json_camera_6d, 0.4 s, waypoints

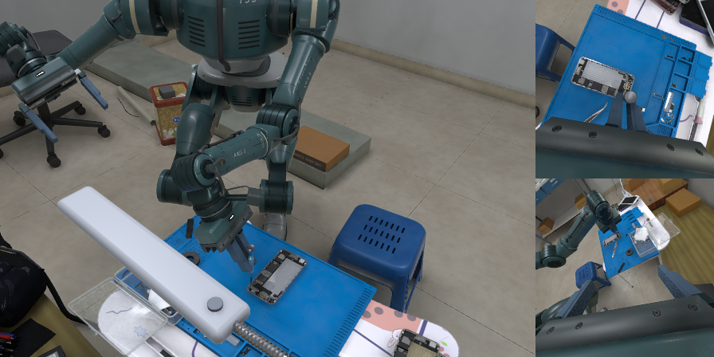R -386 -120 861, 66 75 4, -67 62 -41, 110. L -39 161 814, 43 82 38, -46 55 -70, 9. Camera 1196, 2 -79 -61
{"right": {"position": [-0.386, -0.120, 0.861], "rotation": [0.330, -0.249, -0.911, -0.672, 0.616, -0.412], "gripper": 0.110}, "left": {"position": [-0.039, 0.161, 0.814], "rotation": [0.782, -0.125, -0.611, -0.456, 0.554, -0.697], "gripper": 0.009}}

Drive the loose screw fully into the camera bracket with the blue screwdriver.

{"right": {"position": [-0.386, -0.120, 0.861], "rotation": [0.330, -0.249, -0.911, -0.671, 0.616, -0.412], "gripper": 0.110}, "left": {"position": [-0.039, 0.164, 0.814], "rotation": [0.842, -0.219, -0.493, -0.285, 0.595, -0.751], "gripper": 0.000}}
